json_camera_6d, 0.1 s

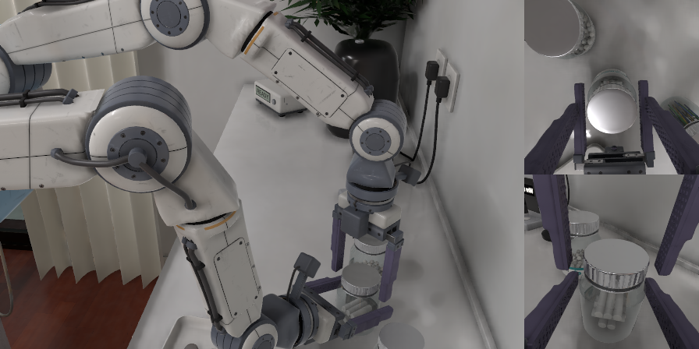R 157 193 781, 74 -3 68, 64 38 -67, 80. L 149 156 753, 0 87 49, 67 36 -65, 80. Camera 594, 0 -87 -48
{"right": {"position": [0.157, 0.193, 0.781], "rotation": [0.236, -0.926, -0.294, 0.635, 0.376, -0.675], "gripper": 0.080}, "left": {"position": [0.149, 0.156, 0.753], "rotation": [0.743, -0.329, 0.584, 0.670, 0.361, -0.649], "gripper": 0.080}}

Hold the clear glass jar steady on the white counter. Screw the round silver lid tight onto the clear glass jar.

{"right": {"position": [0.147, 0.192, 0.772], "rotation": [0.236, -0.926, -0.294, 0.637, 0.376, -0.674], "gripper": 0.080}, "left": {"position": [0.148, 0.144, 0.747], "rotation": [0.744, -0.328, 0.582, 0.668, 0.362, -0.650], "gripper": 0.080}}
